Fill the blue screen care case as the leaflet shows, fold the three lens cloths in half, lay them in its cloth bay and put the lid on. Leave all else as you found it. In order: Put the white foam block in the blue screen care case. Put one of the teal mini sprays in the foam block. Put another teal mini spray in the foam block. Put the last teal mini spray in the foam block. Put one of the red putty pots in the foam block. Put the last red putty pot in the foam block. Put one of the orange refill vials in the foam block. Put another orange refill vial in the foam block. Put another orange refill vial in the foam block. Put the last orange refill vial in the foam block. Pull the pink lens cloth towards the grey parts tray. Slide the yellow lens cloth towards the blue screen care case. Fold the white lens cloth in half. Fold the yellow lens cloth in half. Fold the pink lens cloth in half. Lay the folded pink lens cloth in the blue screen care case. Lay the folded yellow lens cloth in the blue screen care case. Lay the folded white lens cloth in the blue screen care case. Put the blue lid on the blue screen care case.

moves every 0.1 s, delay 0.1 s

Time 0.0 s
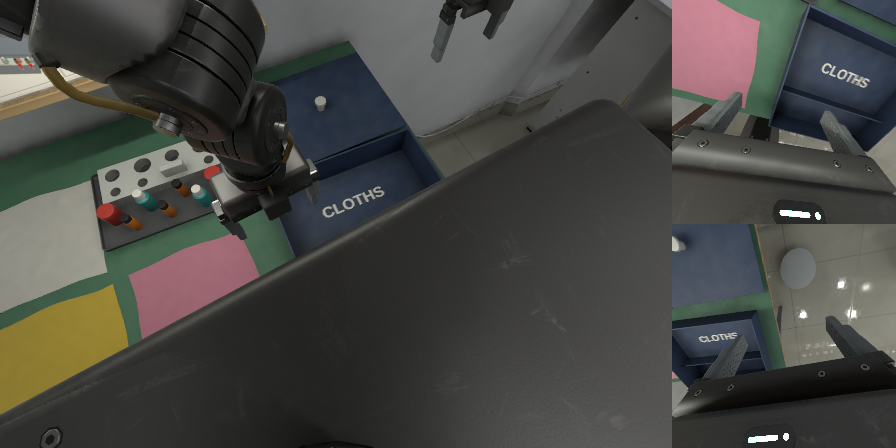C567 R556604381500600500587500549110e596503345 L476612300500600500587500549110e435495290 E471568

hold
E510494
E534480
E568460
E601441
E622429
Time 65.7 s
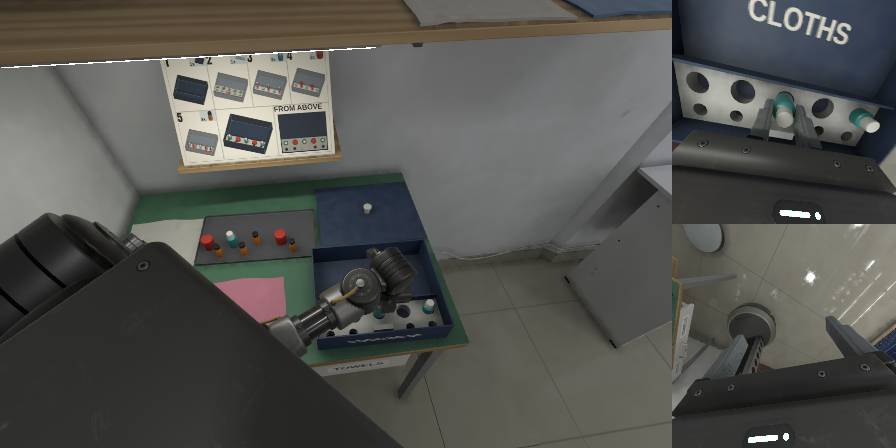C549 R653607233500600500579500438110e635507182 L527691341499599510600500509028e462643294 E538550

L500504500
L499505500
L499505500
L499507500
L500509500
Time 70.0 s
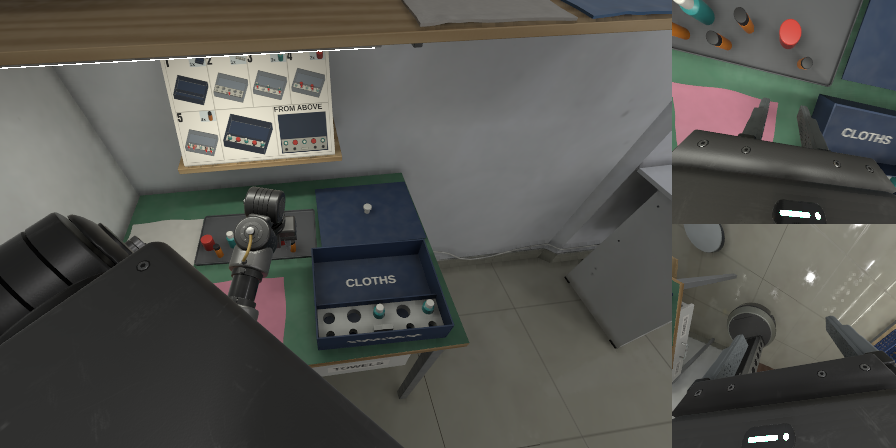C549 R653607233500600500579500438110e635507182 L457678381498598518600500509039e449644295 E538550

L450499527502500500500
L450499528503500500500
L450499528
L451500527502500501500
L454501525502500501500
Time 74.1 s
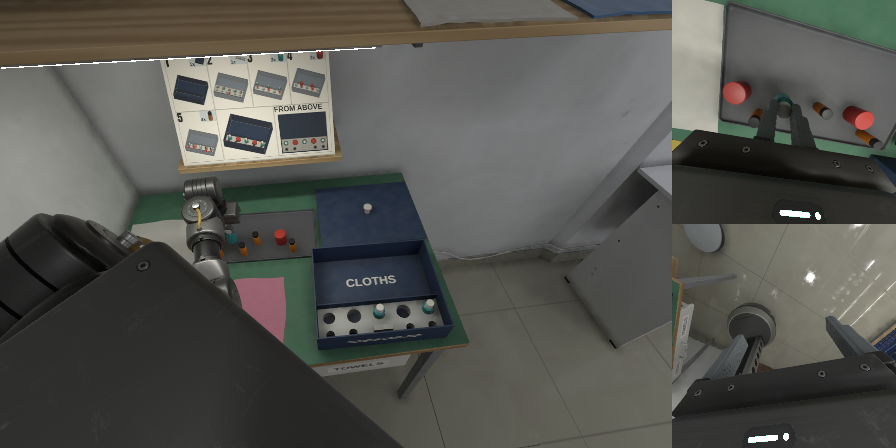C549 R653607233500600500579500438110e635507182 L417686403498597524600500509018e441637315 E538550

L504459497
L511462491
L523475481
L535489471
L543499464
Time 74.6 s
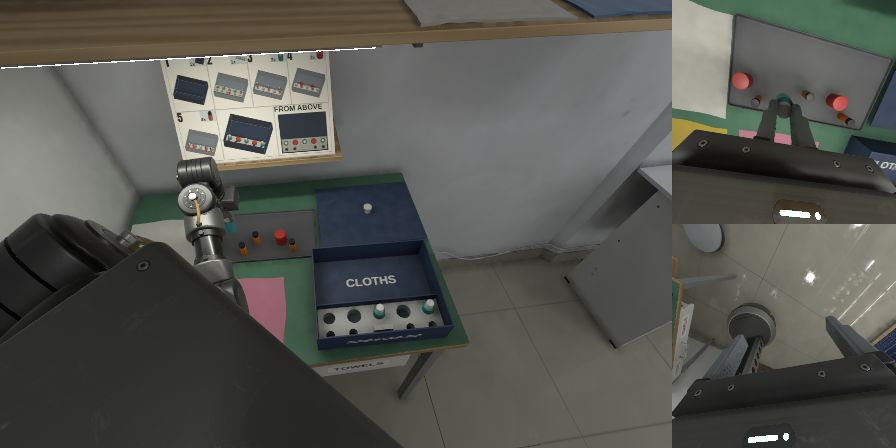C549 R653607233500600500579500438110e635507181 L422670398498597524600500509018e444637314 E538550

L545501462
L546502461
L545502462
L545502462e508508463
L545502463
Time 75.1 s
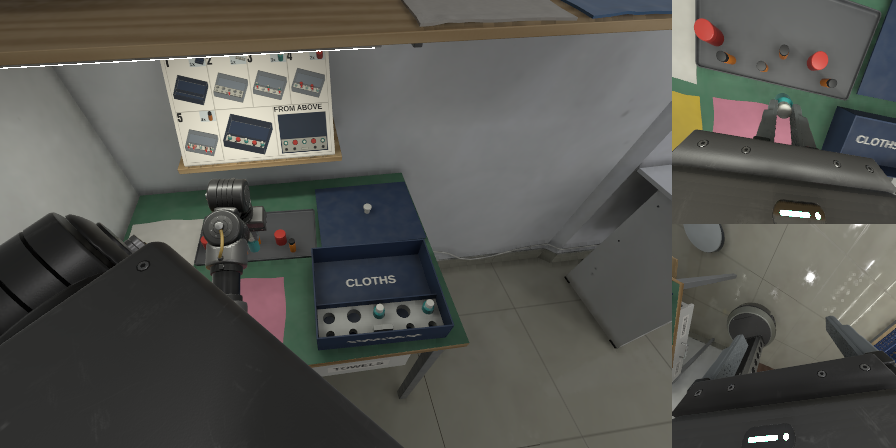C549 R653607233500600500579500438110e635507182 L443670381497597524600501509018e449643297 E538550

L546502463
L546502462
L546502461
L545502462499500499500
L545502463
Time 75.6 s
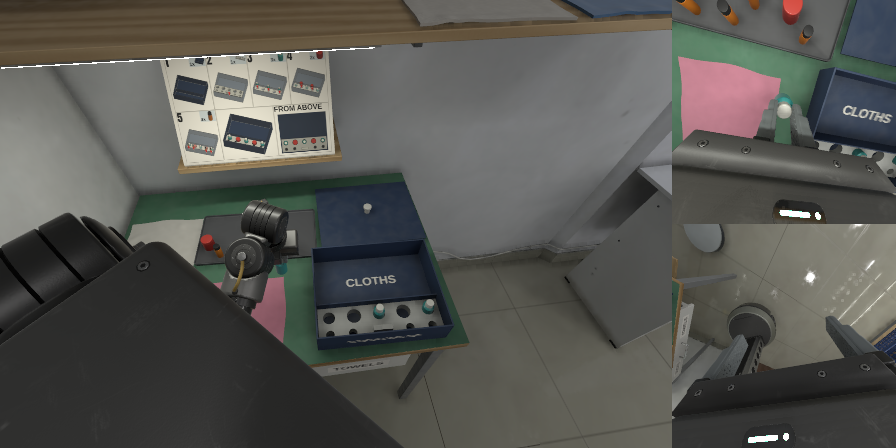C549 R653607233500600500579500438110e635507182 L464670363497597524600501509018e447645281 E538550

L545502463
L545502462
L544502464e498500494
L541502466
L535503471499500500500
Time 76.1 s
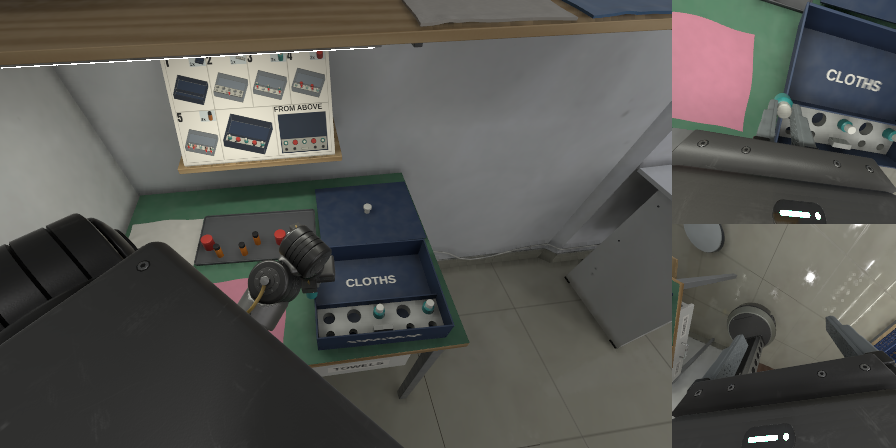C549 R653607233500600500579500438110e635507182 L485671345497597524600501509018e442645276 E538550

L524510480
L515518488
L507522495
L502522498
L500520500
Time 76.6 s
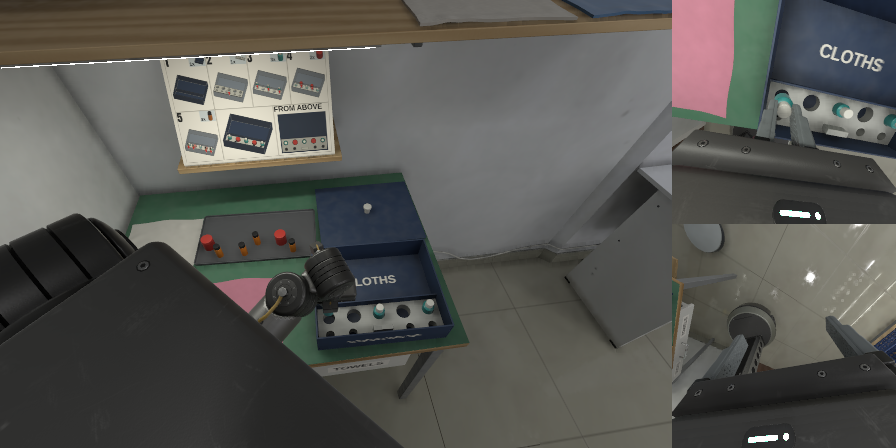C549 R653607233500600500579500438110e635507182 L494677338497597523600501509018e440645277 E538550

L500519499
L500516499
L499514500
L500509500
hold
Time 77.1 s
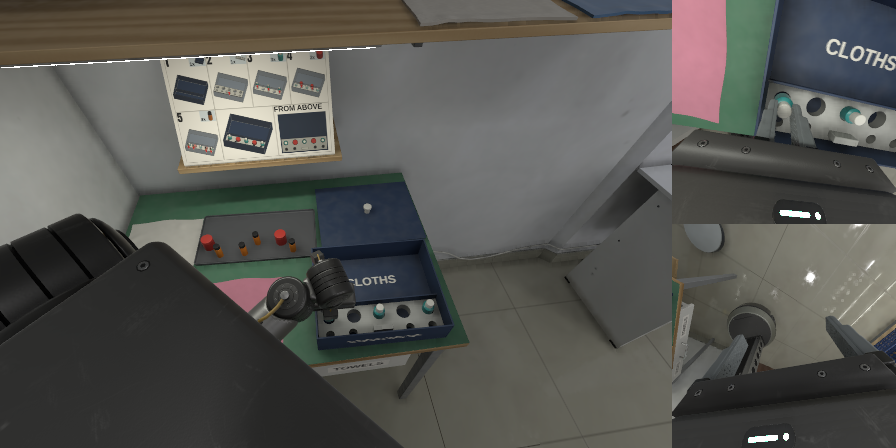C549 R653607233500600500579500438110e635507182 L494685338497597523600501509018e436645279 E538550

hold
hold
L500501501
L499502501
L499503501
L499504500
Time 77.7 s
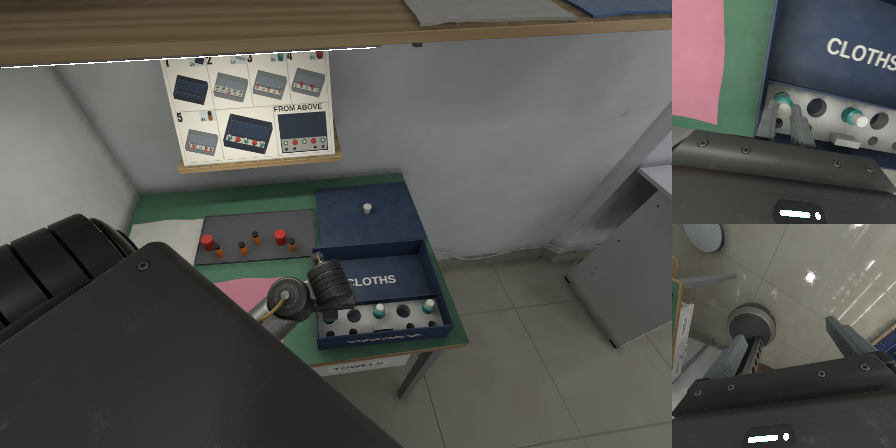C549 R653607233500600500579500438110e635507182 L494686338497597523600501509018e435644279 E538550

L500504500
L500504500
L501504500
L500506500
L500507500
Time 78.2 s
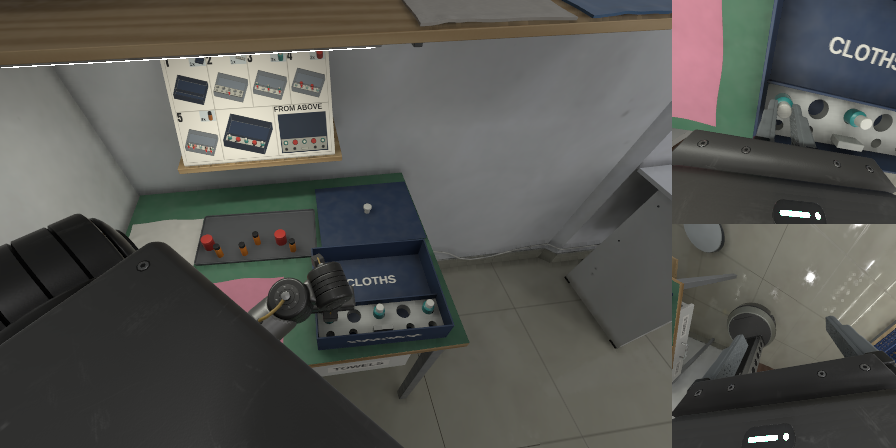C549 R653607233500600500579500438110e635507182 L494688338497597523600501509018e434644280 E538550

L499509500
L500508500
L500507500
L500505500
L500505500
